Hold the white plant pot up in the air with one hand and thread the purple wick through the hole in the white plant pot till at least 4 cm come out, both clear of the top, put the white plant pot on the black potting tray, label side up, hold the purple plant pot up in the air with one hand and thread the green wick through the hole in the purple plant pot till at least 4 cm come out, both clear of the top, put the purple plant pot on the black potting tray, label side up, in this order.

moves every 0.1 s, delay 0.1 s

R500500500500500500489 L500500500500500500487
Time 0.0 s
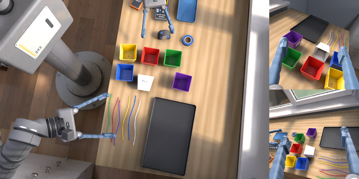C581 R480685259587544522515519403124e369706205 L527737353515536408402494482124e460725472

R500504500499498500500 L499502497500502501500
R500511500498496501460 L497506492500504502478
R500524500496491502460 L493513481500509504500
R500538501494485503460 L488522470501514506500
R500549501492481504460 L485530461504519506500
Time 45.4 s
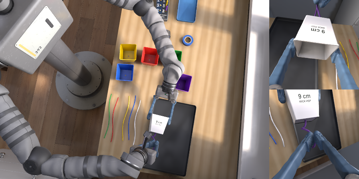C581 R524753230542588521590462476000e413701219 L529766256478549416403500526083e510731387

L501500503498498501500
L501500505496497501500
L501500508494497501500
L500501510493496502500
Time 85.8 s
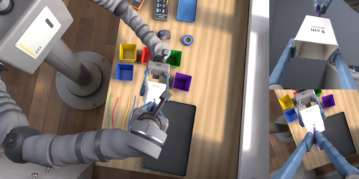C581 R515685267514592536593500464002e426648238 L519715279483454413402500519083e482760403

hold
L500501501
L501505502
L501511503
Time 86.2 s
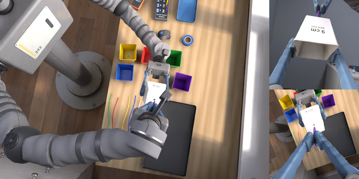C581 R515685267514592536593500464002e426648238 L519715279483454413402500519083e482760403

L502517504
L502521505
L501525507
L499527508
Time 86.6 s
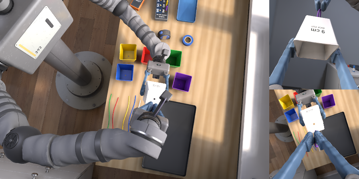C581 R515685267514592536593500464002e426648238 L520720280483454413402500518083e480761403

L498527508
L498524507
L498516505
L499510502
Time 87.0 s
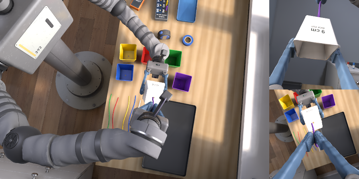C581 R515685267514592536593500465002e426648238 L520728283483454413402500519083e477763404

hold
L500501500
hold
hold
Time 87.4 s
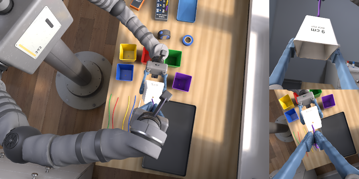C581 R515685267514592536593500464002e426648238 L519730283483454413402500519083e476763404

hold
hold
hold
hold
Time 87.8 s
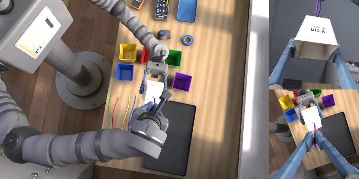C581 R515685267514592536593500464002e426648238 L519730283483454413402500519083e476763404

hold
hold
hold
hold
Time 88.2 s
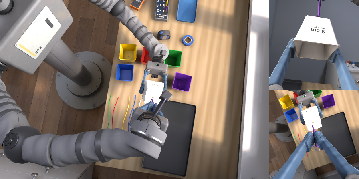C581 R515685267514592536593500464002e426648238 L519730283483454413402500519083e476763404

hold
hold
hold
hold
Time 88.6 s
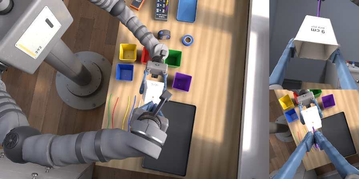C581 R515685267514592536593500465002e426648238 L519730283483454413402500519083e476763404

hold
hold
hold
hold
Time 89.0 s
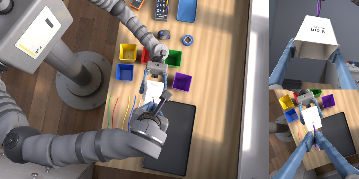C581 R515685267514592536593500465002e426648238 L519730283483454413402500519083e476763404

hold
hold
hold
hold
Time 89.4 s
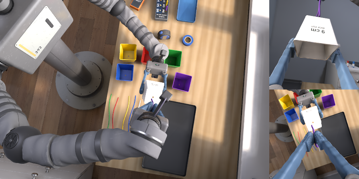C581 R515685267514592536593500464002e426648238 L519730283483454413402500519083e476763404

hold
hold
hold
hold
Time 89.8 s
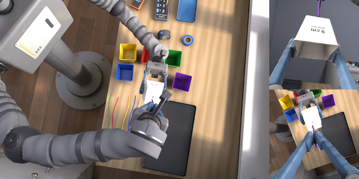C581 R515685267514592536593500464002e426648238 L519730283483454413402500519083e476763404

hold
hold
hold
hold
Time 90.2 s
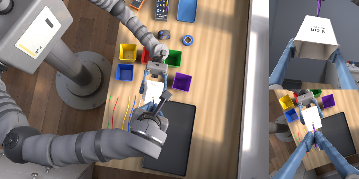C581 R515685267514592536593500464002e426648238 L519730283483454413402500519083e476763404

hold
hold
hold
hold
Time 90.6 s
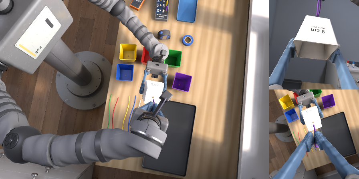C581 R515685267514592536593500464002e426648238 L519730283483454413402500519083e476763404

L500495498
L500490496
L500483493
L500480492
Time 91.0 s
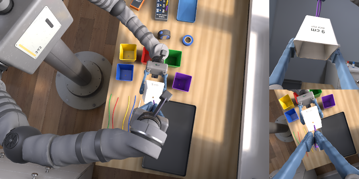C581 R515685267514592536593500464002e426648238 L519729283483454413402500518083e477763404

L501482493
L500485495
L500488497
L499490498
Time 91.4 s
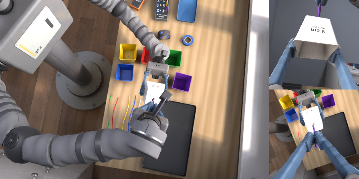C581 R515685267514592536593500464002e426648238 L519723281483454413402500519083e479762403

L499492498
L500494498
L500494498
L500494499
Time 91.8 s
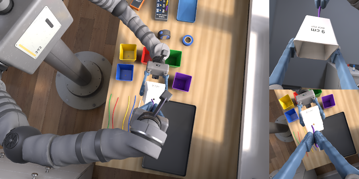C581 R515685267514592536593500465002e426648238 L519721280483454413402500519083e480762403

L499494499
L499495499
hold
hold
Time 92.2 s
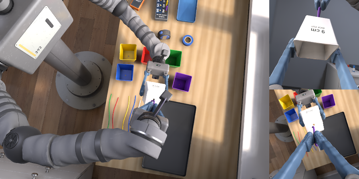C581 R515685267514592536593500465002e426648238 L519719280483454413402500519083e480761403

hold
hold
hold
hold
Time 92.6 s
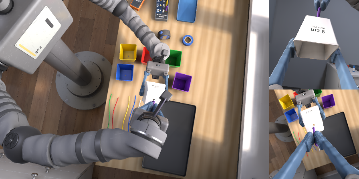C581 R515685267514592536593500465002e426648238 L519719280483454413402500519083e480761403

hold
hold
hold
hold
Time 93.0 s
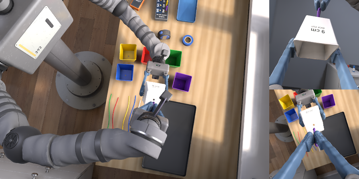C581 R515685267514592536593500464002e426648238 L519719280483454413402500519083e480761403

hold
hold
hold
hold
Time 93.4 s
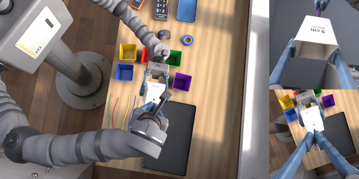C581 R515685267514592536593500464002e426648238 L519719280483454413402500519083e480761403

hold
hold
hold
hold
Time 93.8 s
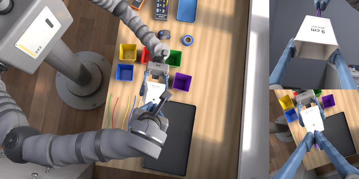C581 R515685267514592536593500464002e426648238 L519719280483454413402500519083e480761403

hold
L500503501
L501507502
L501510502
L501511502
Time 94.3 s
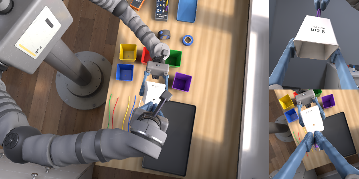C581 R515685267514592536593500464002e426648238 L519719280483454413402500518083e480761403

L500508502
L500505501
hold
hold
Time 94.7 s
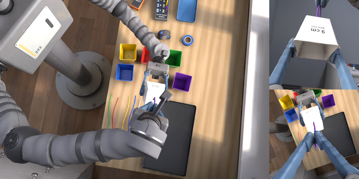C581 R515685267514592536593500464002e426648238 L519722280483454413402500519083e479762403

hold
hold
hold
hold
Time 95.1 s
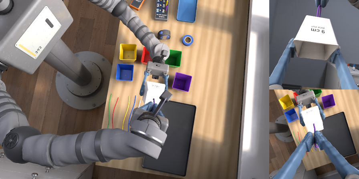C581 R515685267514592536593500464002e426648238 L519722280483454413402500519083e479762403

hold
hold
hold
hold
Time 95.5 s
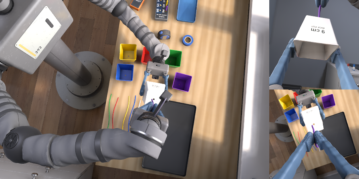C581 R515685267514592536593500464002e426648238 L519722280483454413402500519083e479762403

hold
hold
hold
hold
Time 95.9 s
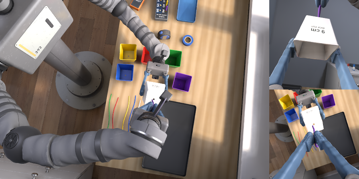C581 R515685267514592536593500464002e426648238 L519722280483454413402500519083e479762403

hold
hold
hold
hold
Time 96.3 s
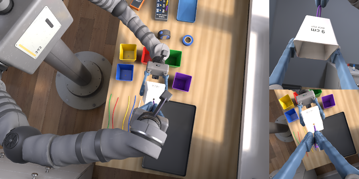C581 R515685267514592536593500464002e426648238 L519722280483454413402500519083e479762403

hold
hold
hold
hold
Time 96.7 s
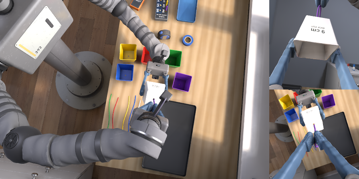C581 R515685267514592536593500464002e426648238 L519722280483454413402500519083e479762403

hold
hold
hold
hold
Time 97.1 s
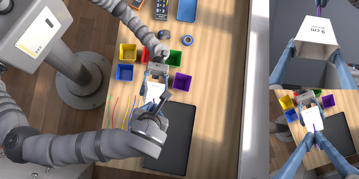C581 R515685267514592536593500464002e426648238 L519722280483454413402500519083e479762403

hold
hold
hold
hold
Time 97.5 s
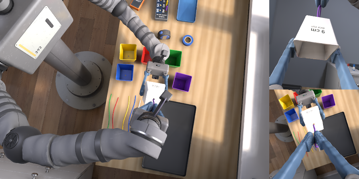C581 R515685267514592536593500464002e426648238 L519722280483454413402500519083e479762403

hold
hold
L499502499
L498504498
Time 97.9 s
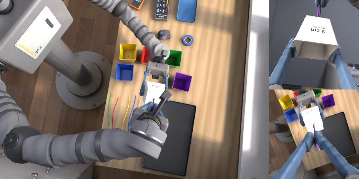C581 R515685267514592536593500464002e426648238 L519722280483454413402500519083e479762403

L497505498
hold
hold
hold
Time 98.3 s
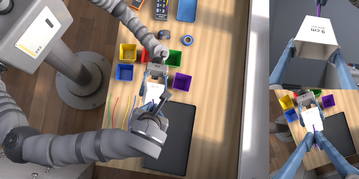C581 R515685267514592536593500464002e426648238 L519723280483454413402500518083e478762402

hold
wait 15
L499498500
L499497501
L498496501
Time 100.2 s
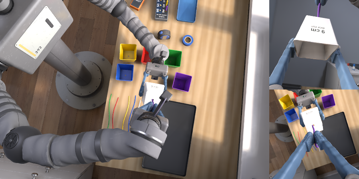C581 R515685267514592536593500464002e426648238 L519723280483454413402500519083e478762402

L498496501
hold
hold
hold
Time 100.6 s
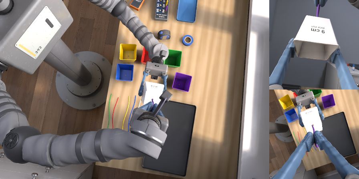C581 R515685267514592536593500465002e426648238 L518722280483454413402500519083e478762403

hold
L498498499
L497496499
L497494498
L498493498
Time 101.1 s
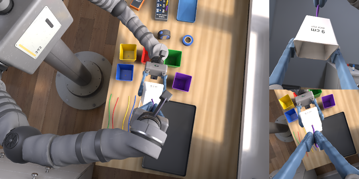C581 R515685267514592536593500464002e426648238 L517721280483454413402500518083e478762403

L499492498
L500492498
hold
L500497499
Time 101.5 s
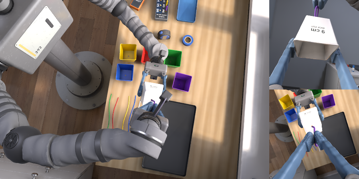C581 R515685267514592536593500464002e426648238 L517719279483454413402500519083e479762403

hold
hold
hold
hold
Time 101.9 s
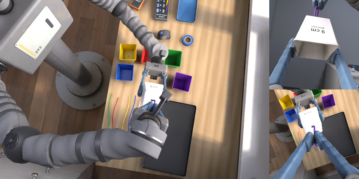C581 R515685267514592536593500465002e426648238 L517719279483454413402500518083e479762403

hold
hold
hold
hold
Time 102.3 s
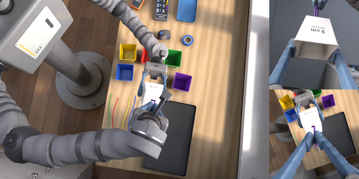C581 R515685267514592536593500465002e426648238 L517719279483454413402500519083e479762403

hold
hold
hold
hold
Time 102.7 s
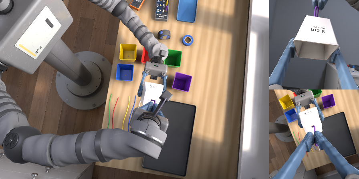C581 R515685267514592536593500464002e426648238 L517719279483454413402500519083e479762403

hold
hold
L500500500499500500500
R500499500 L500499499
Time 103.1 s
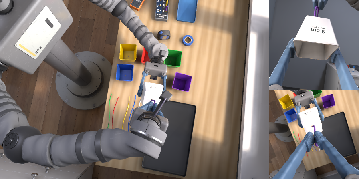C581 R515685267514592536593500464002e426648238 L517719279483454413402500519083e479762403

L500499499498500500500
R500498500 L500499498498500500500
R500497500 L501498498497500501500
R500496500 L501498498496500501500
